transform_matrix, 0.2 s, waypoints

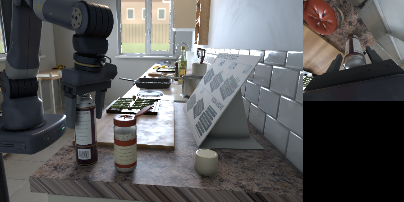R 445 -312 117, -16 7 -98, -42 -91 0, 76. Base. Camera 652 -812 285, -9 97 -23, 100 10 1
matrix: 0.894 -0.419 -0.159 0.445 -0.413 -0.908 0.068 -0.312 -0.173 0.005 -0.985 0.117; gripper: 0.076
base: 0.000 0.000 0.000

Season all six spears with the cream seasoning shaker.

matrix: 0.895 -0.419 -0.153 0.448 -0.415 -0.908 0.061 -0.313 -0.164 0.009 -0.986 0.142
base: 0.000 0.000 0.001
